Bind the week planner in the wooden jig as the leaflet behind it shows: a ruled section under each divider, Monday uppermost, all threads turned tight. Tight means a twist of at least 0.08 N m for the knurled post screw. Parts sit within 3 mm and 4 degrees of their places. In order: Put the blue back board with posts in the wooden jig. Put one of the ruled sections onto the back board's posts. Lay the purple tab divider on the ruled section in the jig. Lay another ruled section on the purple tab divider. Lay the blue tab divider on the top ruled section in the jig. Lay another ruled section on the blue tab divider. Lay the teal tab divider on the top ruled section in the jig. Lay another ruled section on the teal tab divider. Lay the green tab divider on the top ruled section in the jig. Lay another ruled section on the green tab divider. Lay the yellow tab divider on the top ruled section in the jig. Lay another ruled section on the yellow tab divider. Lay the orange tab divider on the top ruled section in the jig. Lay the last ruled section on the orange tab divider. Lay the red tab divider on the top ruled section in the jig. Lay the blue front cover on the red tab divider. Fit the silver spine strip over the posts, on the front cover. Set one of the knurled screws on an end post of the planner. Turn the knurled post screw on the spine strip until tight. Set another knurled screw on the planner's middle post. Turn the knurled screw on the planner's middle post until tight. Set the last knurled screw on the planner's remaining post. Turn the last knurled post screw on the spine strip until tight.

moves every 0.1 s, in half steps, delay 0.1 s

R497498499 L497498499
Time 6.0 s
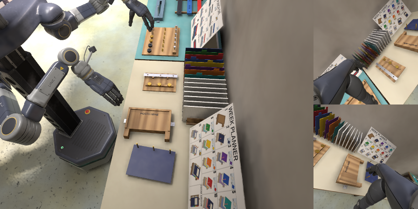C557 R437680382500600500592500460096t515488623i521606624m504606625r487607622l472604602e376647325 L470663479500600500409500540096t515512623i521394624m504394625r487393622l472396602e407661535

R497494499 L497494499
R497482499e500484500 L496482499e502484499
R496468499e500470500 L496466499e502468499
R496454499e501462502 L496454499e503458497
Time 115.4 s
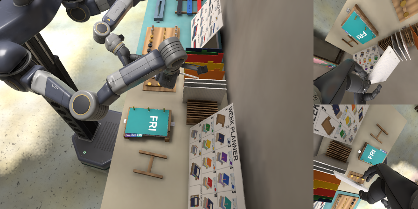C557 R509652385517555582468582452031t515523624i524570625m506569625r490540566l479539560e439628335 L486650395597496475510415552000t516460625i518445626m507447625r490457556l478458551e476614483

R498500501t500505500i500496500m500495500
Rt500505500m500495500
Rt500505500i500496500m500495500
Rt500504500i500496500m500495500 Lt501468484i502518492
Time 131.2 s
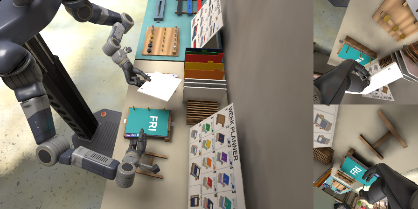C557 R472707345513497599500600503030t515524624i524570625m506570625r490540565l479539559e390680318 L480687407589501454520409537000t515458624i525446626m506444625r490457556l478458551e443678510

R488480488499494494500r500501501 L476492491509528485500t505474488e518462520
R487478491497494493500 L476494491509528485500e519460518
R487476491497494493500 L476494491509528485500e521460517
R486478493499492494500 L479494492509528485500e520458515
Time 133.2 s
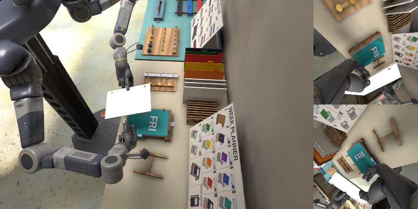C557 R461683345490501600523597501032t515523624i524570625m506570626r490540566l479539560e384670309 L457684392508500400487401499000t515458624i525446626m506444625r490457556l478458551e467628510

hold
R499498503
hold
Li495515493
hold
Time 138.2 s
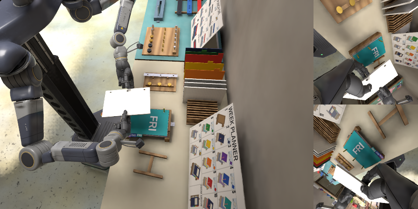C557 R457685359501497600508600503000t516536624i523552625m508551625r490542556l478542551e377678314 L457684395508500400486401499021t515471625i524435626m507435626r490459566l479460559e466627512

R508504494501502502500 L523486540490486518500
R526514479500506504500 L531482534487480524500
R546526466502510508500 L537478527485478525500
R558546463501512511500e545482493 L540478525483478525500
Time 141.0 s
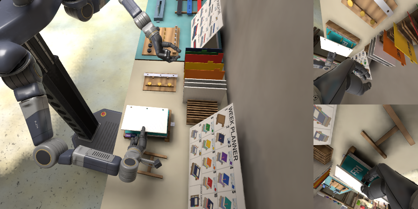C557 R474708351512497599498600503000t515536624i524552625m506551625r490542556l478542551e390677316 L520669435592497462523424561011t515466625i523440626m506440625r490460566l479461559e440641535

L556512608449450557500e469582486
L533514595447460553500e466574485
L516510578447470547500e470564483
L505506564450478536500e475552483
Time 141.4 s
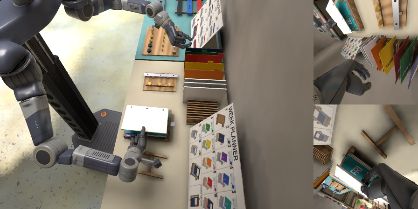C557 R474708351512497599498600503000t515536624i524552625m506551625r490542556l478542551e390676316 L534673459595530493519462591011t515466625i523440626m506440625r490460566l479461559e432658533

L499502547458484528500e480540485
L498498534469490519500e488528488
L496498520483496510500e494516492
L497498508493498503500
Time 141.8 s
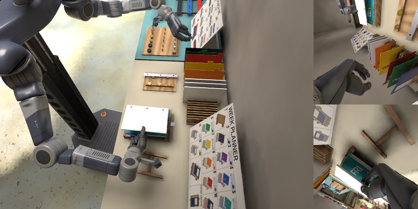C557 R474708351512497599498600503000t515536624i524552625m506551625r490542556l478542551e390677316 L534674470587549491512497599011t515466625i523440626m506440625r490460566l479461559e427667530

L498498501
hold
hold
hold
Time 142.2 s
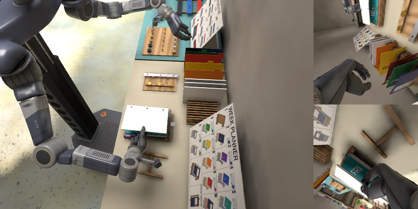C557 R474708351512497599498600503000t515536624i524552625m506551625r490542556l478542551e390676316 L534674471586550490511500599011t515466625i523440626m506440625r490460566l479461559e427668529

hold
L496498500
hold
L497498499
hold
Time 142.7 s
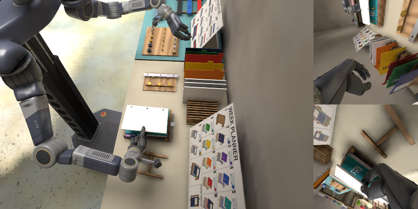C557 R474708351512497599498600503000t515536624i524552625m506551625r490542556l478542551e390676316 L534674471586550490511500599011t515466625i523440626m506440625r490460566l479461559e427668529

hold
L498514501
L498534501
L496558502
Rt501521492i499494498 L496574500e484534479
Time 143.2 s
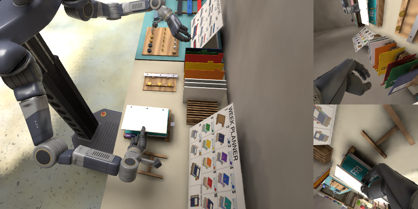C557 R474708351512497599498600503000t515536624i524552625m506551625r490542556l478542551e390676316 L534678471586550490511500599011t515466625i523440626m506440625r490460566l479461559e426671528

L497564499
L497542499
L498520501
L498504501501500502500
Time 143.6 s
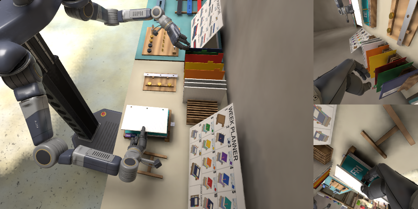C557 R474708351512497599498600503000t515537624i524552625m506551626r490542556l478542551e390676316 L534691471586550490511500599011t515466625i523440626m506440625r490460566l479461559e423677524

hold
hold
hold
R499502512499500498500 L486508502497506499500
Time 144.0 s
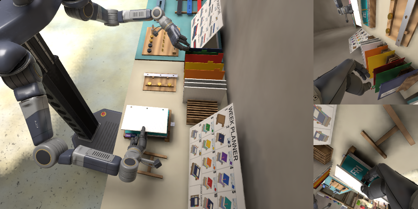C557 R474708351512497599498600503000t515537624i524552625m506551626r490542556l478542551e390676316 L534692471586550490511500599011t515466625i523440626m506440625r490460566l479461559e423677524

R501504522497498495500 L476520505494512501500
R501506526497498493500 L470534507490516502500
R500508524497498493500 L475542507488520503500
R500508515 L495540503492516502500
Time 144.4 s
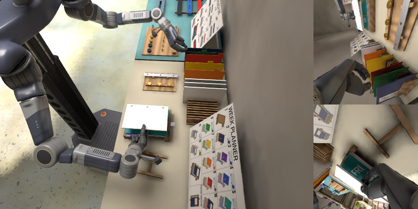C557 R474710354511499599501600501000t515537624i524552625m506551626r490542556l478542551e390678317 L530696472584550482519504598011t515466625i523440626m506440625r490460566l479461559e420680522

R500510504 L515530500496508500500t500495500i500505500m500504500
R500512500 L522520501496502500500t500494500i500506500
R497510499 L517514503496500500500t500494500i500507499m500505500
R496506500501502497500 L508506503t500495500i500506499m500505500
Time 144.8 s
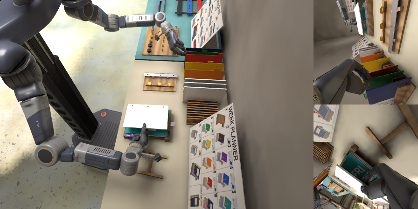C557 R475712356510500599503600500000t515537624i524552625m506551626r490542556l478542551e390679318 L531703472583549473526509596004t515463625i524444626m506443625r490460566l479461559e423682519

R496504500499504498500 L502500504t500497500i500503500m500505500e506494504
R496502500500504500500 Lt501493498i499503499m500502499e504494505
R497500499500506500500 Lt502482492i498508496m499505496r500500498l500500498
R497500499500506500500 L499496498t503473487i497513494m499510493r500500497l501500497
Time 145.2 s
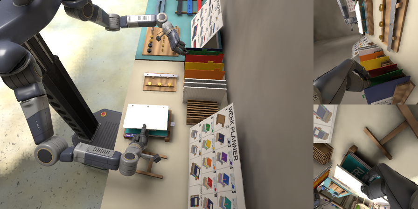C557 R474713356513500599504600500000t515537624i524552625m506551626r490542556l478542551e389680318 L533704472583549472526510596000t515460625i524447626m506447626r490460566l479461559e424682519

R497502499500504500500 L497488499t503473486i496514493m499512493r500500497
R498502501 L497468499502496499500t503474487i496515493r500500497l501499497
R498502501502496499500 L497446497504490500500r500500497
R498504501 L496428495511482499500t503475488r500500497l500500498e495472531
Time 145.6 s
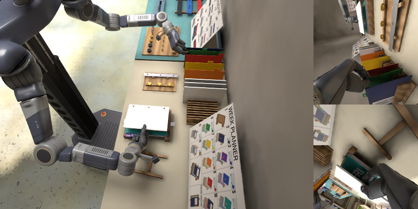C557 R474714356516500599504600500000t515537624i524552625m506551626r490542556l478542551e387681319 L533702472583549474525510596000t515457624i523447625m506446625r490460563l479461556e424681519

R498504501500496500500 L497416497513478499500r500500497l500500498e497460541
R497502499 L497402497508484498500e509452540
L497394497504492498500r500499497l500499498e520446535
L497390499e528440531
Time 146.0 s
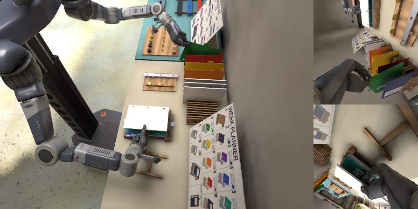C557 R474715356513500599504600500000t515537624i524552625m506551626r490542556l478542551e389681319 L533684472585551488512503599000t515458624i526448625m506447625r490460559l479460553e424673527

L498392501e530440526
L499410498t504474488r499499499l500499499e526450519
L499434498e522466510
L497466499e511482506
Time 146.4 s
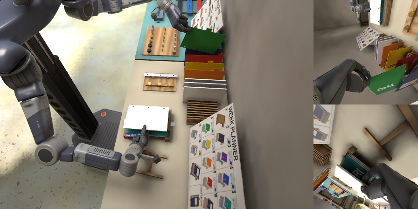C557 R474715356513500599504600500000t515537624i524552625m506551626r490542556l478542551e389680319 L533662472586551490511502599000t515458624i526448625m506446625r490459557l479459552e429661533

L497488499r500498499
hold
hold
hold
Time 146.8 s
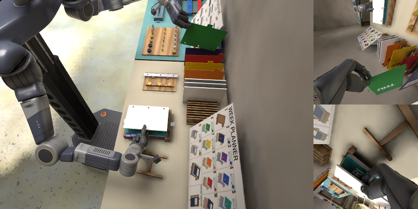C557 R474715356513500599504600500000t515537624i524552625m506551626r490542556l478542551e389681319 L533658472586551489511502599000t515458624i526448625m506446625r490457556l478458551e430658534

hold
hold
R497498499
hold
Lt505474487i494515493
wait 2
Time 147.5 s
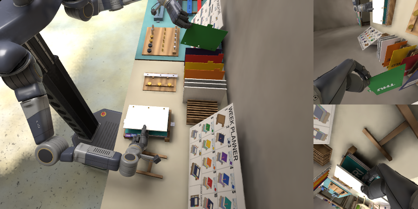C557 R474715356513500599504600500000t515537624i524552625m506551626r490542556l478542551e389681319 L533658472586550489511502599000t515458624i524448625m506446625r490457556l478458551e430658534

R498500501492500502500 L491498491503502497500
R498502501485500505500t501516494i498495498m499493496e503486488 L484496479506504495500
R498504501475500507500t500505498i499498499m500498499 L471494461514508491500
R498504501467498509500t500499500i500501500m500501500 L462494445518512487500
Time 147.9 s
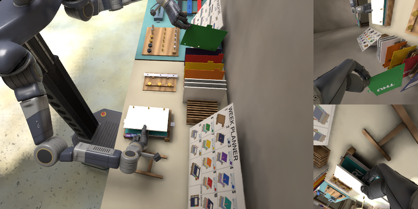C557 R474716356513508599501600492000t515537624i524552625m506551626r490542556l478542551e389679318 L531657469587549489513498599000t515457624i523447625m506446625r490457556l478458551e430658534

R499502503464498508500t500498500i501502500m500502500 L457494434522514486500e509482505
R499500503461500507500t500497500i500503500m500503500 L456492432522514486500e514470507
R497500499460500505500t500496500i500504500m500504500 L454492433522514486500e521472502
R497500493464500503500t500498500i500506500m500507499r500500503l501498502 L454492433522514486500e527476496
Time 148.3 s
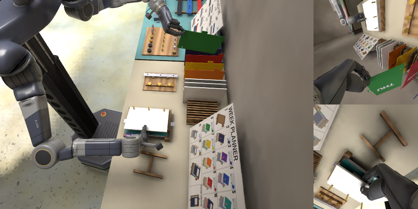C557 R474718356511536593495593464007t515534624i524555625m506555626r490542556l478542551e391674314 L522656455590541488522480596000t515457624i523447625m506446625r490457556l478458551e431654535

R497502484470500503500t500501500i500504500m500507499r500499504l501498503 L456492432521514484500e532472494
R496504478477500502500t500499500i500505500m500506499r500498507l500498506 L456494432523514483500
R493502470487500501500t500492500i500511499m500509500 L456494432524514485500
R492494464t500492500i499511499r500499505 L456492432522514486500
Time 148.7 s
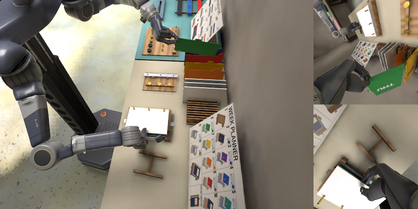C557 R474719352510555583494584446016t515532624i524562626m506563625r490541562l478539556e393670311 L513654440593532485528461588000t515457624i523447625m506446625r490457556l478458551e438648534

R499468465500504500500i499506500r500500502l501500502 L454492433522514486500
R505436473502508499500i500500501m500501500r500500502e505470482 L454492433522514486500t506475488m499513493
R515410493502512499500l500500502e515460480 L457492434522512486500
R520398511502514499500l500500501e526460486 L457494434522512486500
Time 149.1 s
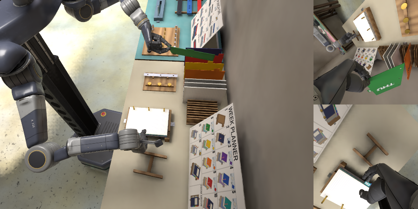C557 R475710345514554583492584446030t515525624i524570626m506569625r490540566l479539559e392666308 L504653425595525480531444577000t516458624i523447625m508447625r490457556l478458551e450642528

R525394521502516499500e533460489 L455494435521514484500
R527394525502516499500e538454491 L455492435522514486500
R526394528502516499500 L457492434524514485500
R527394530502516499500 L457492434524514485500
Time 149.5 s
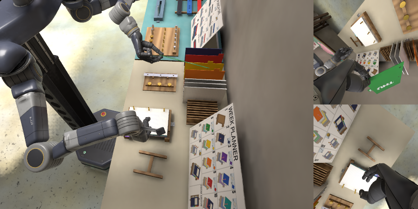C557 R481687350523554581485584448029t515525624i524569626m506569625r490540566l479539560e398657305 L495651410595519474531429563000t516458624i523447625m509447625r490457556l478458551e464633514

R528396533504516500500 L459494440520512486500
R529398535504518498500e547446507 L464494446517510488500
R530400537502518499500e549438511 L474496463514508491500
R532400540502516499500e551434516 L484496483506506495500
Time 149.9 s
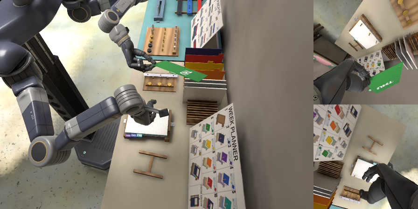C557 R488665356534553578479585452029t515525624i524569626m506569625r490540566l479539560e408646306 L487650397594513468528417549000t516458624i523447625m509447625r490457556l478458551e474623495

R535404548502516499500 L492498497
R537410551502514499500 L496498502500500500500
R532430547502510499500
R523456536501508497500
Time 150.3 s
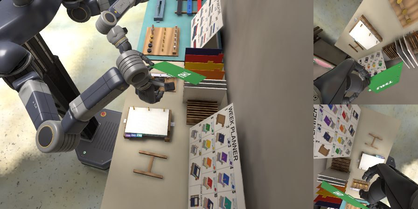C557 R497645366543552574474585455029t515525624i524569626m506569625r490540566l479539560e419632311 L486649396594513467528416547000t516458624i523447625m509447625r490457556l478458551e475622491

R511478519
hold
hold
R498500501500500500500
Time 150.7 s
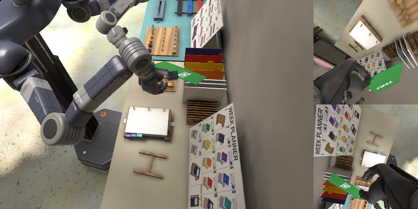C557 R499641370545551573473586456029t515525624i524569626m506569625r490540566l479539560e424628315 L486650395594513467528416547000t516458624i523447625m509447625r490457556l478458551e475622491

hold
hold
hold
hold
R502504508
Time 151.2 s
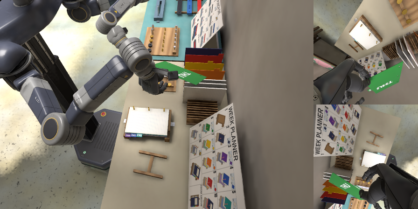C557 R499641370545552573473586456029t515525624i524569626m506569625r490540566l479539560e424628315 L486650396594513467528416547000t516458624i523447625m509447625r490457556l478458551e475622491

R509508516499500498500t500503500i500494500m500496500
R518516525t500504500m500495500
R521520532499502498500t500504500i500494499m500495500 Li497515493m496513492
R520520533t500504500m500496500
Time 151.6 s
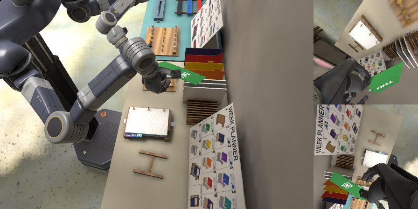C557 R502643373545551573474586456022t515528624i524564626m506565625r490540566l479539560e426629316 L486650395594513467528416547000t516458624i524447625m509447625r490457556l478458551e475622491

R515516528t500504500i500494500m500495500
R508512518i500496500m500495500e509498509 Li493512494
R504506509499500498500t500504500i500495500m500495500
Rt500504500i500495500m500495500
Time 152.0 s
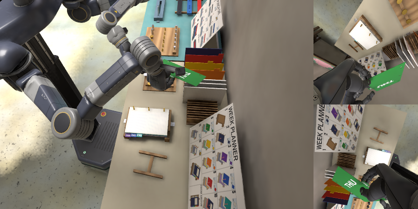C557 R506647378546551572474586456012t515532624i524558625m506559625r490540566l479539560e429630320 L486650396594513467528416547000t517458624i524448625m509447624r490457556l478458551e475622491

R497498503t500504500i500495500m500495500 Li497515493m496512493
Rt500504500i499495500m500495500
Rt500504500i499496500m500495500 Lm499510495
Rt500504500 Lm503506497
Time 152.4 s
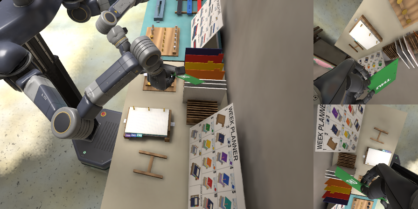C557 R506647379546551572474586455001t515537624i524553626m506553625r490540566l479539560e429629320 L486650396594513467528416547000t517458624i523447625m502450623r490457556l478458551e475622491

Rt500501499m500499499
Rt500508497i499495498m500496497r500500499l500500499 Lt502474488m501508496
Rt501516494i498492496m499493496r500500497l501500497 Lt501480491i497512495m501506496
Rt502520492i497490495m499491495 L496500500t500493498i499504499m500502499
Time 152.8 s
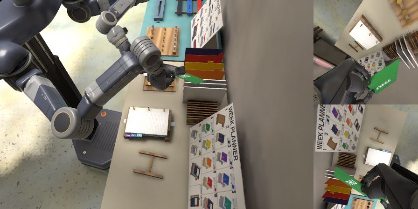C557 R506647379546551572474586455000t515538624i524551626m506551625r490540565l479539559e429629320 L486649396594513467528416547000t517458624i524447625m505448624r490457556l478458551e475622491

R497500499r500500497l501501497 L490498502t500501500i500499500m499500500
R496500495r500500497 L476496509t500502500i500498500m499498500
R496500486l500500498 L463494515t500503500i500497500m499497500
R490504465502498499500r500500497l500500498 L464492517496496502500t500503500i500496500m499496500e501490502
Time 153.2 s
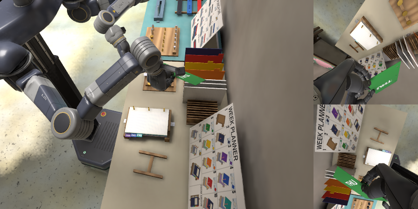C557 R506647378546551572474586455000t515540623i522551625m506551624r490540561l479540555e429630320 L483649397594513467528416547000t517460624i524445626m505446624r490457556l478458551e475621491

R481512440504496500500l500500498 L477494517490494507500t499506500i500494500m500494501r500502504l500501501
R470526419508492498500r500500497l500501498 L508498512482488513500t499505500m501495501r500501504l500502505
R462540412513490499500 L536504507474484516500t499504500m502496501r500502507l500501504
R457552416516486497500e432554458 L552510507473484517500t499502500l500501503
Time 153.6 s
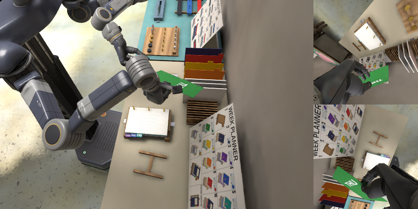C557 R501651364543548576477588458000t515540623i522551625m506551624r491540558l479540553e422635313 L481649400595516472530423557012t516466624i524439626m505440625r490459560l478460554e475622493

R452562425518482496500r499501499l500501499e432558467 L557514509473484517500t499500500i500501500m501500500r500499503l501500502
R447572437519480498500 L557518509471482518500r500500502
R444580446521480497500 L555522510472482520500r500500502l500500502
R447586456521480497500r500501499l500501499 L555528510472484520500l500500502
